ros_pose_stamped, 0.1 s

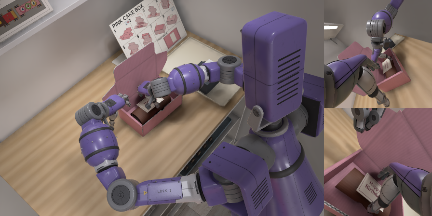R 595 8 82, 0 -22 -97, 100 1 0, 85, tips 15 -3 124, 21 97 125, 4 97 125, -12 98 121. L 574 187 175, 17 -18 -97, -16 97 -21, 92, tips 15 6 125, 21 -99 126, 4 -103 125, -12 -103 121. Base. Camera -63 572 1178, 43 -42 -80, -72 -70 -2
right_pose: {position: {x: 0.5949, y: 0.0078, z: 0.0817}, orientation: {x: 0.701, y: 0.705, z: -0.079, w: 0.080}}
right_gripper: {position: 0.0854}
right_thumb: {thumb_x: 0.0148, thumb_y: -0.0035, thumb_z: 0.1240}
right_index: {index_x: 0.0207, index_y: 0.0971, index_z: 0.1251}
right_middle: {middle_x: 0.0044, middle_y: 0.0966, middle_z: 0.1253}
right_ring: {ring_x: -0.0124, ring_y: 0.0977, ring_z: 0.1213}
left_pose: {position: {x: 0.5738, y: 0.1865, z: 0.1751}, orientation: {x: -0.086, y: 0.988, z: -0.097, w: 0.078}}
left_gripper: {position: 0.0925}
left_thumb: {thumb_x: 0.0150, thumb_y: 0.0065, thumb_z: 0.1245}
left_index: {index_x: 0.0209, index_y: -0.0991, index_z: 0.1258}
left_middle: {middle_x: 0.0040, middle_y: -0.1029, middle_z: 0.1255}
left_ring: {ring_x: -0.0122, ring_y: -0.1026, ring_z: 0.1213}
base: {forward: 0.0000, left: 0.0000, turn_left: 0.000}

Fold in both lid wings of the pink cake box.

right_pose: {position: {x: 0.5919, y: -0.0059, z: 0.1186}, orientation: {x: 0.702, y: 0.705, z: -0.070, w: 0.072}}
right_gripper: {position: 0.0855}
right_thumb: {thumb_x: 0.0149, thumb_y: -0.0034, thumb_z: 0.1240}
right_index: {index_x: 0.0207, index_y: 0.0977, index_z: 0.1250}
right_middle: {middle_x: 0.0044, middle_y: 0.0969, middle_z: 0.1252}
right_ring: {ring_x: -0.0121, ring_y: 0.0974, ring_z: 0.1214}
left_pose: {position: {x: 0.5772, y: 0.1808, z: 0.1992}, orientation: {x: -0.156, y: 0.978, z: -0.105, w: 0.089}}
left_gripper: {position: 0.0709}
left_thumb: {thumb_x: 0.0149, thumb_y: -0.0047, thumb_z: 0.1242}
left_index: {index_x: 0.0209, index_y: -0.0881, index_z: 0.1258}
left_middle: {middle_x: 0.0040, middle_y: -0.0909, middle_z: 0.1255}
left_ring: {ring_x: -0.0122, ring_y: -0.0896, ring_z: 0.1213}
